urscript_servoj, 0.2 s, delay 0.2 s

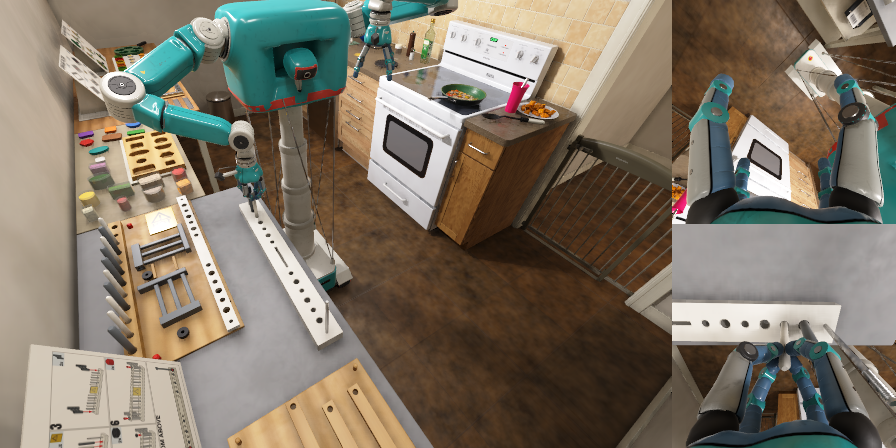R joints 47 70 -76 123 -116 71 113, 325 -308 121, 0 -1 -100, -69 72 -1, 8, tips 0 -10 122, 11 0 122, 0 11 123, -10 0 122. L joints 96 57 -63 122 -67 96 -2, 330 151 445, 0 0 -100, 0 -100 0, 126, tips 0 73 123, 73 0 123, 0 -73 123, -73 0 123. Torso joints 665. Base. Camera 1138 -526 764, -60 41 -69, 54 84 3
servoj([0.8165, 1.2131, -1.3197, 2.1433, -2.0283, 1.2401, 1.9714]) # right
rq_move(239) # right
set_thumb([0.000, -0.010, 0.122]) # right
set_index([0.011, 0.000, 0.122]) # right
set_middle([0.000, 0.011, 0.123]) # right
set_ring([-0.010, 0.000, 0.122]) # right
servoj([1.6812, 0.9908, -1.0958, 2.1283, -1.1750, 1.6765, -0.0282]) # left
rq_move(0) # left
set_thumb([0.000, 0.073, 0.123]) # left
set_index([0.073, 0.000, 0.123]) # left
set_middle([0.000, -0.073, 0.123]) # left
set_ring([-0.073, 0.000, 0.123]) # left
set_torso([0.665])
set_base([0.000, 0.000, 0.0000])

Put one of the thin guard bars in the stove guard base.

servoj([0.8149, 1.2121, -1.3210, 2.1421, -2.0300, 1.2391, 1.9719]) # right
rq_move(212) # right
set_thumb([0.000, -0.019, 0.122]) # right
set_index([0.020, 0.000, 0.122]) # right
set_middle([0.000, 0.020, 0.123]) # right
set_ring([-0.019, 0.000, 0.122]) # right
set_base([0.000, 0.000, 0.0001])
